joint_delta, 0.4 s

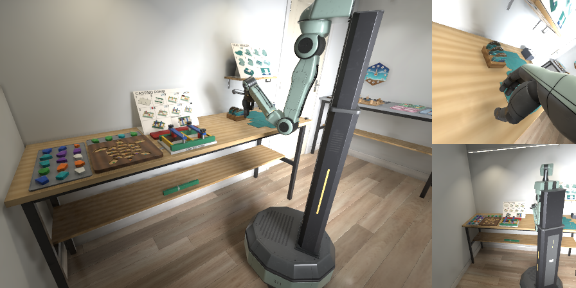R joints 13 1 132 -35 -109 43, 444 -190 112, 1 -2 -100, 25 -97 2, 45, tips 19 24 148, 31 88 150, 8 88 150, -13 49 80. Torso joints 674. Base. Camera -40 1166 488, 43 -81 -39, -88 -47 1

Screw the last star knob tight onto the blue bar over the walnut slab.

R647479503517534477501t500500500i500500500m500500500r500500499 B500500500
